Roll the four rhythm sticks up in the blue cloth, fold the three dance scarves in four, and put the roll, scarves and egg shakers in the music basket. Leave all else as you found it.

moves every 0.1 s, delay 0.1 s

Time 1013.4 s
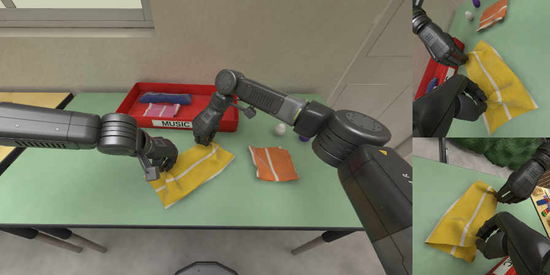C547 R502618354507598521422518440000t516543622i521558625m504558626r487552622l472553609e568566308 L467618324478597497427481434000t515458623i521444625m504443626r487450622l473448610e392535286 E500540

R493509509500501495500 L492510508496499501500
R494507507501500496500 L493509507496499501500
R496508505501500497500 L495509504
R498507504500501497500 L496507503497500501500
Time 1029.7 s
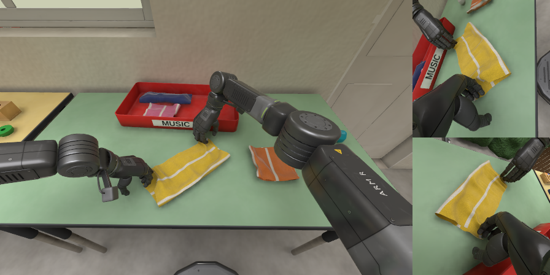C547 R505626367515597520423524441029t515526624i521569626m504570626r488567622l472569609e551567309 L446626312478597490428477435043t515483624i521425625m504424626r487423622l472422609e375547267 E500540

Rt500506499i500495499m500497499r500496500l500497500
Rt500502500i500497500m500496500r500499500l500499500
R501501500t500502500m500499500r500498500l500497500
R501501500t500498500m500499500r500502500l500501500 L500504499i500491500
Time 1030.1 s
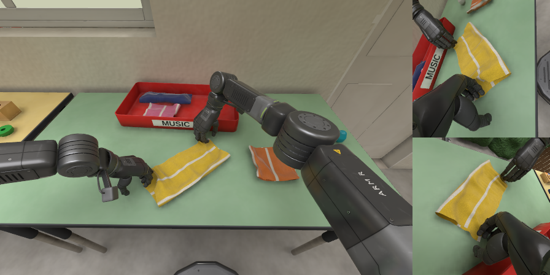C547 R505627367515597520423524441023t515529624i521566625m504567625r488565622l472567609e551567309 L446626312478597490428477435043t515483624i521425625m504424626r487423622l472422609e375547267 E500540

Rt500501500i500499500r500498500l500498500
Ri500498500m500498500r500499500l501500500 L500505499
R501502500t500501500m500499500r500496500l500496500 Li501492501
Rt500505499i500496499m500498500r500497500
Rt500499500i500499500m500501500r500501500l500499500
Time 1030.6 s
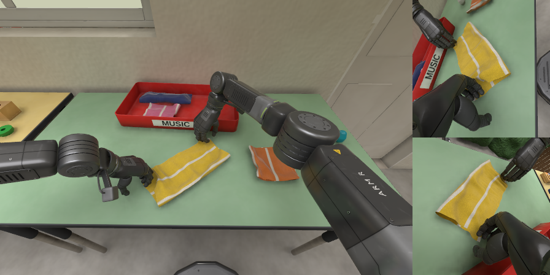C547 R505627367515597520423524441020t515530624i521564625m504566625r488562622l472564609e551567309 L446626312478597490428476435043t515483624i521424625m504424626r487423622l472422609e375547267 E500540

Rt500504500i500498500m500499500r500498500l500498500
R501501500t500498501i500501500m500499500r500503500l500503500 Li501491501
Rt500501500i500499500m500499500r500498500l500498500
R501502501t500506498i500497499m500497499r500497500l500497500
Rt500501500i500499500m500497500r500499500l501500500
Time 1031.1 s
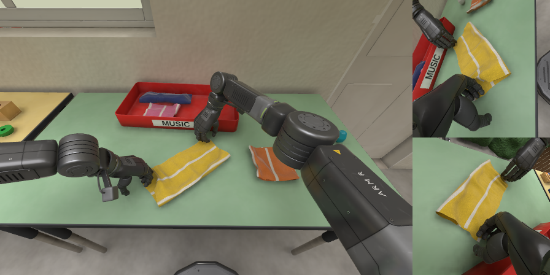C547 R505627367515597520423524441016t515532624i521562625m504565625r487561622l472563609e551567309 L446626312478597490428476435043t515483624i521424625m504424626r487423622l472422609e375547267 E500540

Rt500503500m500499500r500498500l500499500
Rt501506499i500498500m500499500l500499500
Rt500498501i500501501r500501500l500501500
R501502500t500501500i500500501m500499500r500498500l500498500
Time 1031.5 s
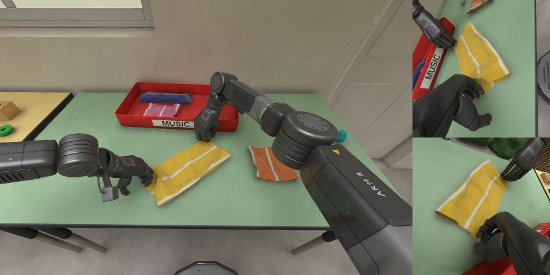C547 R505627367515597520423524441010t516537623i521560625m504563625r487560622l472562609e550568309 L446626312478597490428476435043t515483624i521424625m504424626r487423622l472422609e375547267 E500540

Rt499495502i500502501r500502500l500502500
Rt500497501 Li500491502
Ri500503500
Rt500499500
Li501490501
L499505499
R501503500i501503501 Li501489500
L500504499
hold
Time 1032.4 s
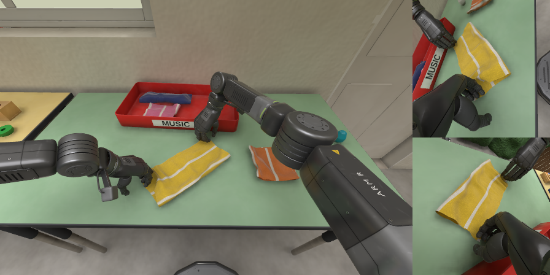C547 R505627368515597520423524441014t515532625i521561625m504562625r487562622l472564609e550568309 L446626312478597490428476435044t515483624i521423626m504424626r487423622l472422609e375547267 E500540

R501504500
Ri500504502 L500505499
Li501492500
hold
Li501493500
hold
Ri500506502
L501501500500500500500i501494500
Ri501506501
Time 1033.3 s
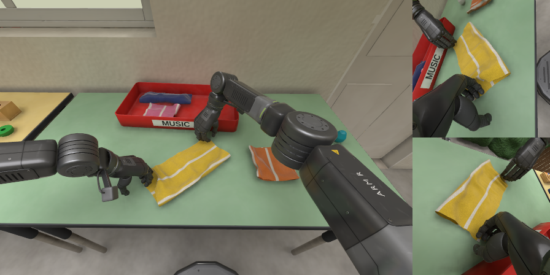C547 R505627368515597520423524441014t515532625i521560626m504562625r487562622l472564609e550568309 L446626312478597490428477435045t515483624i521421625m504424626r487423622l472422609e374547267 E500540

L500502500499500501500i500496500
Ri501507501 L500500499i500499500
L500498499i500500501
L501496500i499501501
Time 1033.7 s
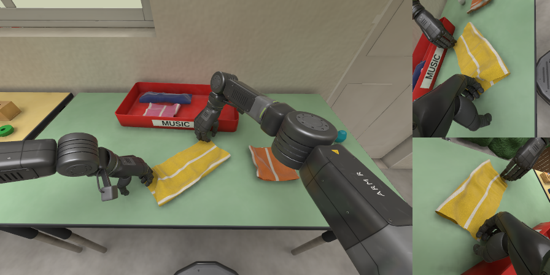C547 R505627368515597520423524441014t515532625i521561625m504562625r487562622l472564609e550567309 L446625312478597489428476435047t515483624i522418626m504424626r487423622l472422609e375546267 E500540

L501496501i499505500
L502496503
Ri500507502 L503497506i500504499
L504497508
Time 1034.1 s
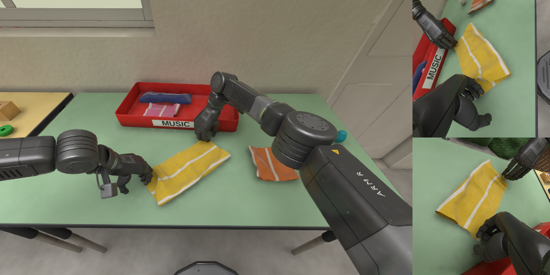C547 R505627368515597520423524441014t515532625i521561625m504562625r487562622l472564609e550567309 L447624313477597489428476435044t515483624i521422626m504424626r487423622l472422609e375546267 E500540

L504497509
L504498509
L503499507
L502500504
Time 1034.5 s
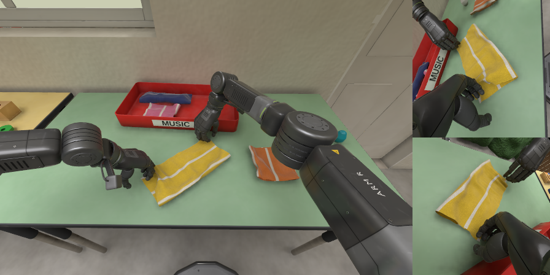C547 R505627368515597520423524441015t515532625i521561625m504562625r487562622l472564609e550567309 L448623317477597489428475435044t515483624i521424625m504424626r487423622l472422609e377545271 E500540

hold
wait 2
L500502500
L500502502
Ri500507502 L500503503
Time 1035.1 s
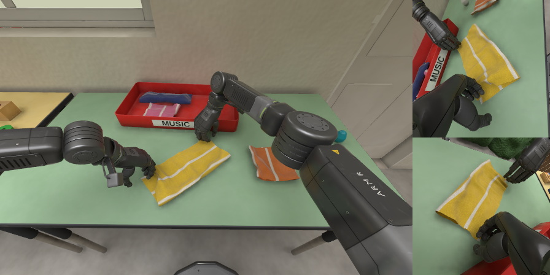C547 R505627368515597520423524441015t515532625i521561625m504562625r487562622l472564609e550567309 L448623317477597489428476435044t515483624i521424625m504424626r487423622l472422609e377545271 E500540

L500503504
L500503504
Ri501508501 L500503504
L500503503
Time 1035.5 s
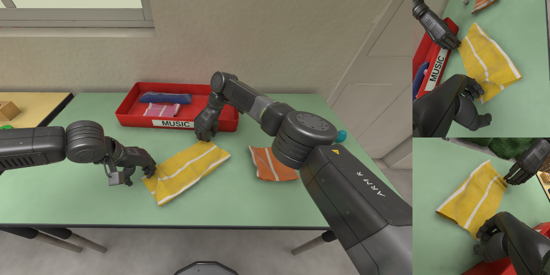C547 R505627368515597520423524441014t515532625i521561626m504562625r487562622l472564609e550567309 L448624319477597489428476435044t515483624i521424625m504424626r487423622l472422609e378545272 E500540

L500503502
L500503501
L501504501
L501504500
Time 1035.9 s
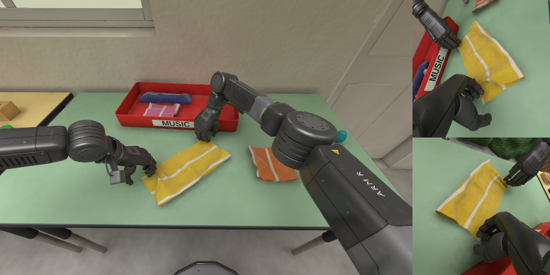C547 R505627368515597520423524441015t515532625i521562625m504562625r487562622l472564609e550567309 L448625320477597489428476435044t515483624i521424625m504424626r487423622l472422609e378545272 E500540

Ri500507502 L501504500
L501503500
hold
L501501500
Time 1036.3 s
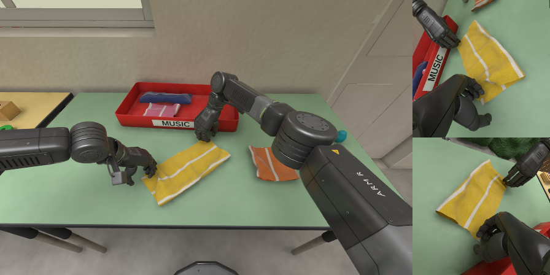C547 R505627368515597520423524441015t515532625i521562625m504562625r487562622l472564609e550567309 L448626320477597489428476435044t515483624i521424625m504424626r487423622l472422609e378546273 E500540

L501501500
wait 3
Ri501507503 Li500500501
hold
L500502499
L500503499i500499500
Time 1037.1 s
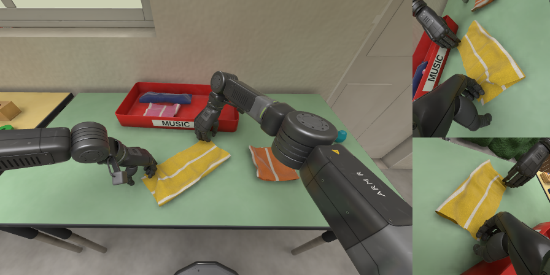C547 R505627368515597520423524441014t515532625i521561626m504562625r487562622l472564609e550567309 L448626320477597489428476435043t515483624i521425626m504424626r487423622l472422609e378546273 E500540

Ri500508501
hold
Ri500509501 Li501498500
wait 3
L499502498i500498500
L498502496
L497502496i500498500
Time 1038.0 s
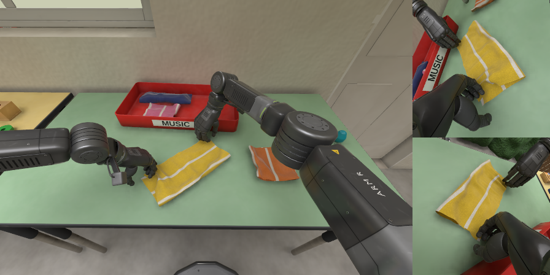C547 R505627368515597520423524441015t515532625i521561625m504562625r487562622l472564609e550567309 L448626320478597489428476435044t515483625i521424625m504424626r487423622l472422609e378546273 E500540

L497502496
Ri501508502 L498502496
L498502496
L498502496
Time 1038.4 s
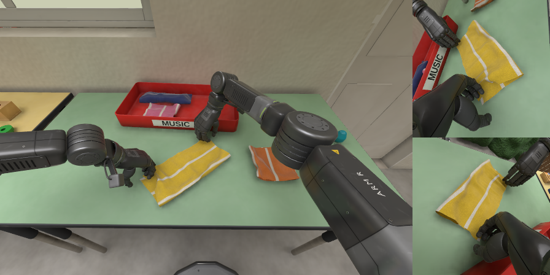C547 R505627368515597520423524441015t515532625i521562625m504562625r487562622l472564609e550567309 L447626319478597489428476435044t515483625i521422625m504424626r487423622l472422609e377546271 E500540

L497502496i500501501
L497501496
L497502496
L498502496i500503500
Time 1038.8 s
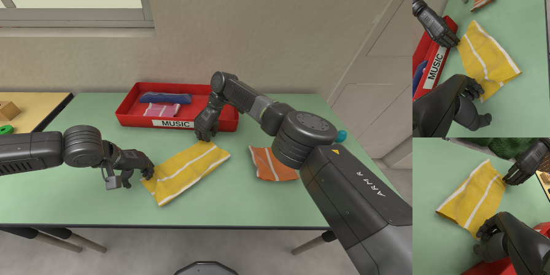C547 R505627368515597520423524441015t515532625i521562626m504562625r487562622l472564609e550567309 L446626318478597489428476435045t515483625i521421626m504424626r487423622l472422609e376547270 E500540

Ri501508501 L498502496i500504500
L497502495i500504499
Li500503499
hold
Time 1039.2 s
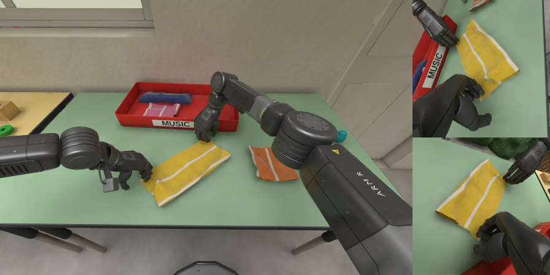C547 R505627368515597520423524441015t515532625i521562625m504562625r487562622l472564609e550567309 L445626316478597489428476435043t515483625i521425626m504424626r487423622l472422609e375547268 E500540

hold
Ri500507502 Li500499500
Li500498500
hold
R501503499 L500499499
L500498500
R500500499 L501496500
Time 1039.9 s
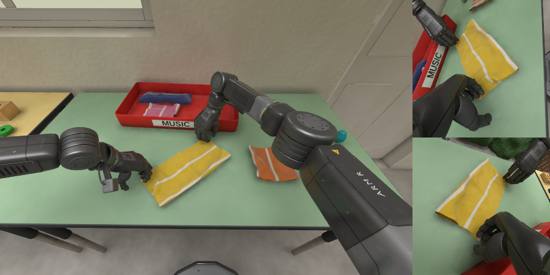C547 R505627367515597520423524441015t515532625i521562625m504562625r487562622l472564609e551567309 L445626316477597489428476435044t515483625i521424625m504424626r487423622l472422609e375547268 E500540

R500498499i500506502 L501495500
R501495500 L501493499
R501491499500501500500t500498500i500504501m500501500r500502500l500502500 L501491499
R502485498498503500500i501500500 L502488500501501498500
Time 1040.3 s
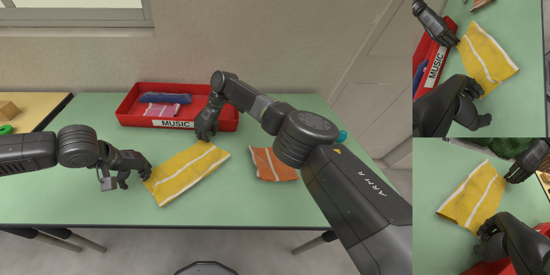C547 R505626367515597520423524441018t515532625i521568627m504562625r487562622l472564609e551566309 L445623316477597489428476435044t515483625i521424625m504424626r487423622l472422609e375546267 E500540

R504480496497506501500t500497500i500497499m500502501r500503500l500503500 L503486502502501496500
R507476493496507501500 L505484504502501495500
R509476490495507501500t500498500i499498499m500503501r500503500l501503500 L507483505502502495500
R509479490495508501500i500500499m500502500r500502500 L508485506502502495500
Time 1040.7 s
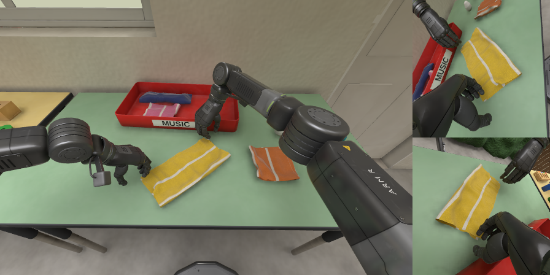C547 R507618366516598515419522445020t515529625i521566626m504564626r487565622l472567609e555564309 L446618317481598491426480435044t515483625i521424625m504424626r487423622l472422609e374545265 E500540

R508483490496510502500t500498500 L508489506502501496500
R508488491498513502500l500501500 L508493505501501497500
R508492491498516502500i500501500m500501500r500501500e532499496 L509495505501501498500
R507494490498518502500t500499500i500501500 L509496504
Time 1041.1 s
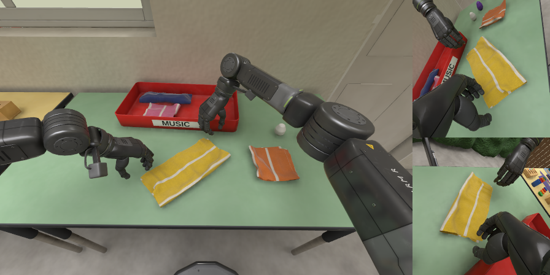C547 R510611362515598508412517456023t515528625i521566625m504566626r487567622l473569609e565563309 L449613320487599494424486437044t515483625i521424625m504424626r487423622l472422609e374545265 E500540

R507494489499518502500t500499500i500502500m500502500r500501500l500501500 L508496504501500499500
R507495489499518503500i500501500r500501500 L508496505501500498500
R507495490499518503500t500499500i500501500r500501500l500502500 L509497505
R507495490499518502500t500499500 L509497505500501499500e505494508
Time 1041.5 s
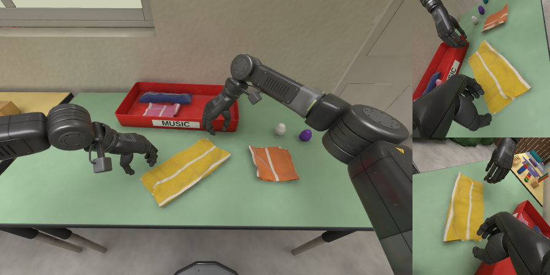C547 R512608358514599503403514479026t515527625i521567625m504567626r487568622l473569609e578563307 L452611322489599495423488437044t515483625i521424625m504424626r487423622l472422609e375544268 E500540

R507495490499518502500t500498500i500501500m500501500r500501500 L509497505500501499500
R506496489499518503500 L509497505501501498500
R506497489499518503500i500501500m500501500r500501500l500501500 L510499505
R506497489499518502500i500501500r500501500e523496490 L510498505
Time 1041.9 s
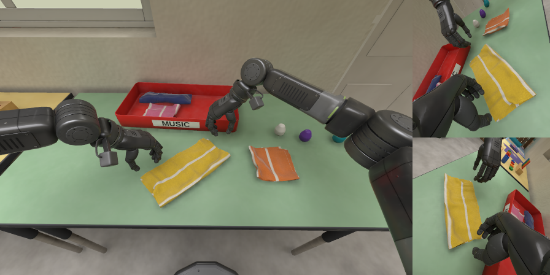C547 R515607354511599498401511503028t515525625i521568625m504568626r487569622l473571609e588563303 L456610324491599495423490438044t515483625i521424625m504424626r487423622l472422609e377542271 E500540

R506498489499518502500t500499500i500501500m500501500r500502500l500501500e522493490 L510498506501500499500
R506498489499518502500i500501500r500501500l500501500e520495490 L510498506501500498500
R506498489499518502500t500498500i500501500m500501500r500501500l500501500 L510499506
R505499490499518502500i500501500l500501500 L510499506500501498500
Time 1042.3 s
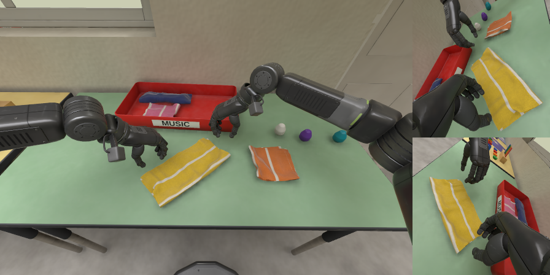C547 R517605349506600494405508531030t514524624i521569625m504570626r487570622l473572609e599561298 L461609327493600496422492438044t515483625i521424625m504424626r487423622l472422609e380542275 E500540

R505499490499518503500i500501500m500501500r500501500l500501500 L511500506
R505499490499518503500i500501500l500501500 L511500507501501499500
R505500489499518502500 L512500507501500499500
R504500490499518502500 L512500507501500499500
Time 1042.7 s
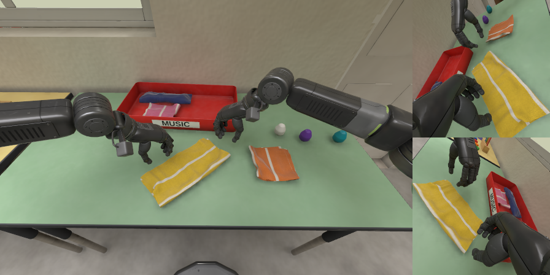C547 R519605346502600492414506552032t514523624i521570625m504570626r487571622l473573609e604561295 L464609330495600496421493439044t515483625i521424625m504424626r487423622l472422609e383542278 E500540

R504500490500518501500i500501500m500501500r500501500l500501500 L512501508501501499500
R504500490500518501500 L512501509501501499500
R504501489500518502500t501499500e509495493 L512501509e511497511
R504501489500518502500 L513501509501500499500e510497510
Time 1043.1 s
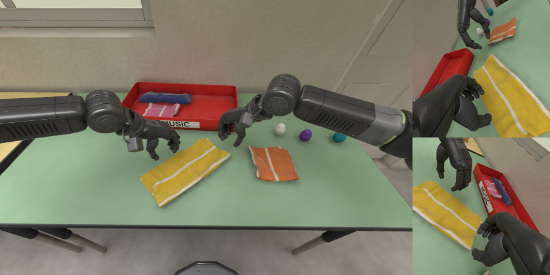C547 R520605342498600492430504571033t514523624i521571625m504571626r487572622l472574609e608560292 L469609334496600497421495439044t515483625i521424625m504424626r487423622l472422609e386542282 E500540

R504500489501518501500l500501500 L514501509501501499500e510498510
R503500489501518501500 L514501510
R503500490500518502500 L514501511501501499500
R503501490500518502500 L514501511
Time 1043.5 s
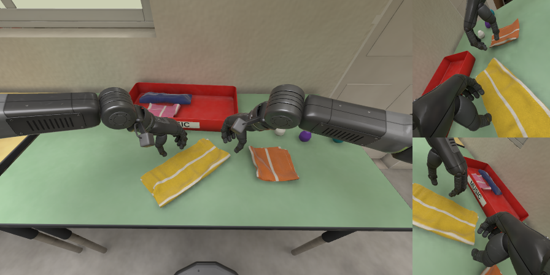C547 R522605338493600494450502586034t515522624i521572625m504571626r487572622l472574609e611559290 L475609338497600498420496440044t515483625i521424625m504424626r487423622l472422609e391541287 E500540

R503501490500518501500t500499500i500501500m500501500r500501500 L514501511501500499500
R502501490500518501500 L515501511
R502500491500518501500l500501500 L515501511501501499500
R502500491500518502500 L515501512
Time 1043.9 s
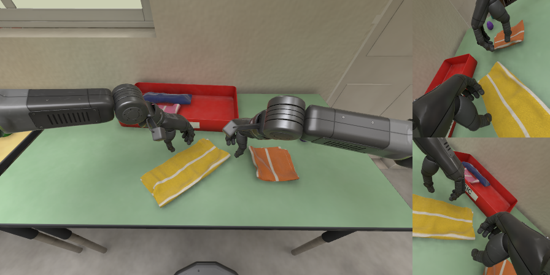C547 R523605334490599496473501596036t515522624i521572625m504572626r487573622l472575609e611560290 L481609343498600499420498440044t515483625i521424625m504424626r487423622l472422609e396542291 E500540

R502500491501518501500t500499500 L515502511
R501501491501518501500 L515502511501500499500
R500501491500518501500e490499509 L515502511e514500509
R499501492500518502500e488498509 L515503512501500499500e516501510
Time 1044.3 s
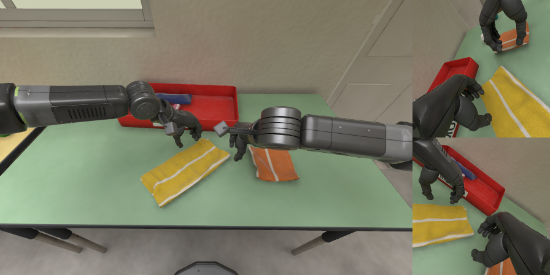C547 R523605331487599500498500600036t515521624i521573625m504572626r487573622l472575609e608561292 L487610348499600499419499441044t515483625i521424625m504424626r487423622l472422609e402543296 E500540

R499502493500518501500 L515506512e517502510
R498503493500518501500 L515510512
R497505493500517501500 L515514511
R496505494501516501500 L514514511
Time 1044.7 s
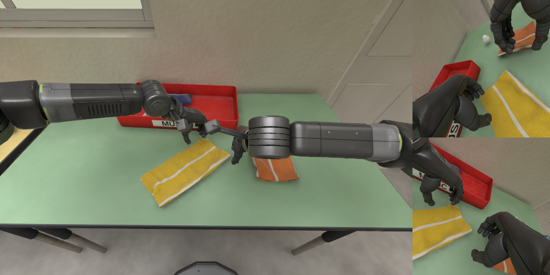C547 R523605329485599503524500597037t515521624i521573625m504572626r487573622l472575609e603561296 L493612353500600500419500441044t515483625i521424625m504424626r487423622l472422609e409544300 E500540

R496505495501515501500 L512513510
R497504496500512501500e487499508 L510511507
R497502497500508501500e491495506 L507508505
R499501498500504500500 L504504502
